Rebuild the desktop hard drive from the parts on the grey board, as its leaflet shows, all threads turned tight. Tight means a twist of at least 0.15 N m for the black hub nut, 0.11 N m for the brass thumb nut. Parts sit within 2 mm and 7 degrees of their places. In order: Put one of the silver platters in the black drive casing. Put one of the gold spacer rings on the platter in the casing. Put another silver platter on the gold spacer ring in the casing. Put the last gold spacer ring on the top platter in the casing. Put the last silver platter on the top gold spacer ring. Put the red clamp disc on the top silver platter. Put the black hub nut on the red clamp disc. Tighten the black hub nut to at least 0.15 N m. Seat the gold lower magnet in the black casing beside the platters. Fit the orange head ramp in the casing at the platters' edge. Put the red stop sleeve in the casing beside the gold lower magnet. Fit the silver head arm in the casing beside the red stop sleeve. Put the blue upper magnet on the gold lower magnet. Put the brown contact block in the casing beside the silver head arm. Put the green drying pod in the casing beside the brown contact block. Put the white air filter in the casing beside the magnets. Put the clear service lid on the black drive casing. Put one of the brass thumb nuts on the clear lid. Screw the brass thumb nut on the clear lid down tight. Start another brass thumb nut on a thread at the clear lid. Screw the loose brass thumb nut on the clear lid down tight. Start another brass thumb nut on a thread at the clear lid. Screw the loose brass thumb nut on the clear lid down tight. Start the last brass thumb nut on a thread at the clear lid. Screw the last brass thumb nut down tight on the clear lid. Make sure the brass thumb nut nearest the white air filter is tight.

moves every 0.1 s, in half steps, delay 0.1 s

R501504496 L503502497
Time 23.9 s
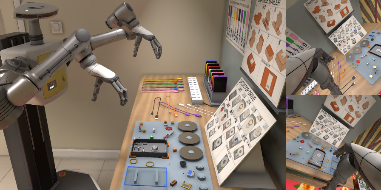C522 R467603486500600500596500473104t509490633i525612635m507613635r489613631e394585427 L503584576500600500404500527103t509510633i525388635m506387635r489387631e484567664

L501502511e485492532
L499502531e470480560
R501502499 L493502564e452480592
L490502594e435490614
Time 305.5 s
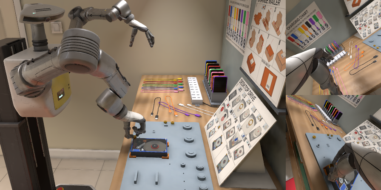C522 R489655502503600502588496548002t517537623i519563624m507547580r489543571e459545426 L496584638500600500400500509103t509510633i525388635m506387635r489387631e399547688

Rt501504499i501498499
Rt501509497i501496497m500500499r500500498
R500504497t501509497m500500497r500500497
R502504499500526500500r500500497e519520508
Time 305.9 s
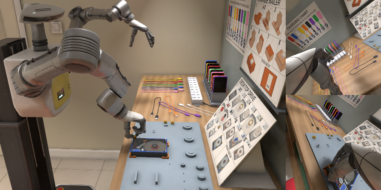C522 R489655502503600502588496548001t517537623i519561623m507547579r489543570e459545426 L497584638500600500400500509103t509510633i525388635m506387635r489387631e399547688

R502504499500570500500m500500497r500500497
R502504499500606500500t501507498m500500497r500501497e577552570
R503506500500622500500
R501506502498628501500e591546622
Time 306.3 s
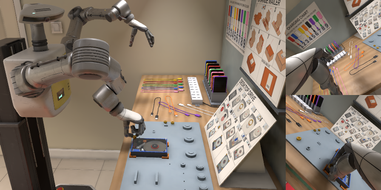C522 R489655502503600500600497497000t517538623i519562623m507547575r489544566e465552430 L496584638500600500400500509103t509510633i525388635m506387635r489387631e399547688

R501506502497628500500i500497499m500501498r500501499e578538624
R504506502497626500500t501508498
R504506502497626500500m500500499e545542584
R506506501497628500500e533520580
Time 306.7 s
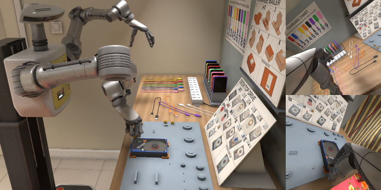C522 R488655502502600497560497420001t517538623i519561623m507548573r489545565e479560449 L496584639500600500400500509103t509510633i525388635m506387635r489387631e400547688

R506506501497628500500t501509497i501495498r500500499e523510560
R507506500499628498500t501510497m500500499
R506506498500626500500i501493497m500501498r500500498
R508506497500626500500t501510496i501492496r500501498e502544483
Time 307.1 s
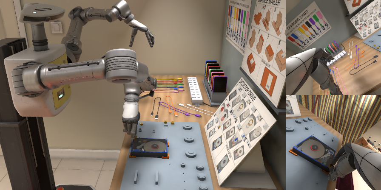C522 R488655503499600496475496403000t518538623i519562624m507547572r489545564e483565457 L496584639500600500400500509103t509510633i525388635m506387635r489387631e399547688

R508506497500628500500t502511496i502491496m500501497r500501498e495540466
R506506495500628500500r500501498e487532452
R506506495500628500500
R506506495502628499500e466534418
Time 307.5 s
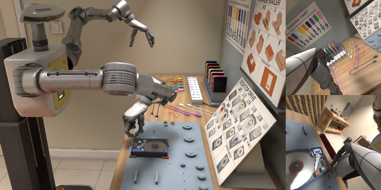C522 R488655503496600498409496458001t518538623i519562624m507548569r489546562e482574449 L496584639500600500400500509103t509510633i525388635m506387635r489387631e399547688

R505506494502628499500
R504506492503628500500m500500499r500500499
R504506492501626502500
R504506492500628500500
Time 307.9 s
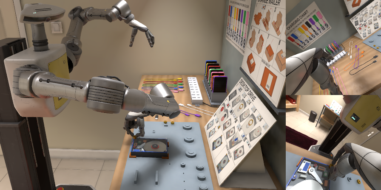C522 R489655503497600501406496534001t518538623i520562624m507548569r489546561e473579431 L497584638500600500400500509103t509510633i525388635m506387635r489387631e399547688

R502506493502628499500
R501506492502628499500
R501508492503628500500e432444449
R501506494503616500500e455418476
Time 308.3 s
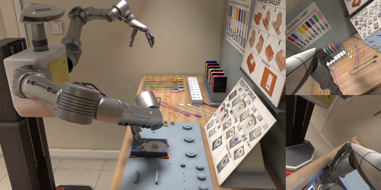C522 R489655503499600502479498598001t518539623i520562624m507548568r489546560e457577412 L496584638500600500400500509103t509510633i525388635m506387635r489387631e399547688

R499506496503590500500
R500506497503568500500
R500508500503560500500
R499506498502554499500e554340632
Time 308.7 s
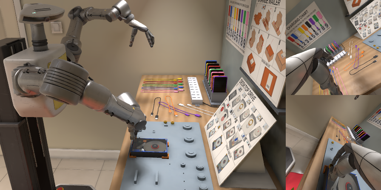C522 R489655502501600503539497592001t518538623i520562624m507548568r489546560e451561411 L496584638500600500400500509103t509510633i525388635m506387635r489387631e399547688

R499504496500534500500
hold
hold
hold
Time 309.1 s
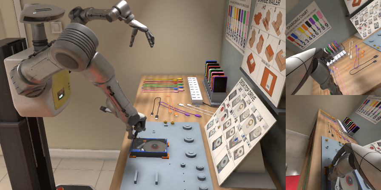C522 R489655503502600503557496582001t518538623i520562624m507548568r489546560e456542425 L497584639500600500400500509103t509510633i525388635m506387635r489387631e399547688

Rt501508497i501493496
R502504499500496500500t500502499i500497499
R503504500500474500500t500499500i500499500
R503504500500450500500t500499500i500501500e472610416
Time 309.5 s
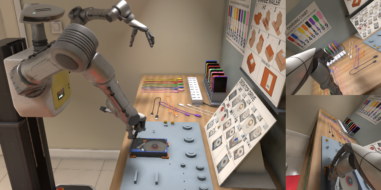C522 R489655503502600503555496584001t517538623i519562624m507548568r489546560e456542425 L497584639500600500400500509103t509510633i525388635m506387635r489387631e399547688

R507502492500436500500t500500499
R505502494501426502500t500499500i500503500e496600461
R506502498501406502500t500496500i500504500m500500501r500500501e524582499
R504502502501384502500t499494500i499507500m500499505r500498505
